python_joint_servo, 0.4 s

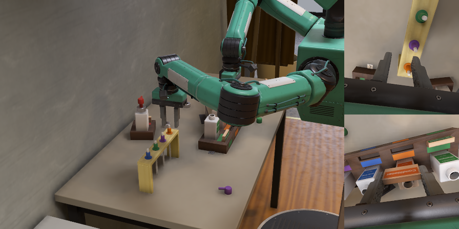R joints 120 4 -111 111 -66 64 95, 404 79 167, 0 0 -100, -1 100 0, 61. L joints 118 71 -114 110 -81 89 -48, 511 411 188, 0 0 -100, 100 7 0, 36. Torso joints 571. Base. Camera -105 1645 867, 40 -81 -43, -90 -43 -3
right.servo_j([2.101, 0.070, -1.932, 1.942, -1.150, 1.118, 1.663])
right.gripper.move(0.061)
left.servo_j([2.061, 1.236, -1.986, 1.928, -1.406, 1.560, -0.843])
left.gripper.move(0.036)
torso.move(0.571)
base.move(0.000, 0.000, 0.000)

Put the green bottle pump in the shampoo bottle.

right.servo_j([2.009, -0.012, -2.045, 1.961, -1.293, 0.990, 1.726])
right.gripper.move(0.052)
left.servo_j([2.048, 1.279, -1.997, 1.781, -1.440, 1.573, -1.031])
torso.move(0.573)
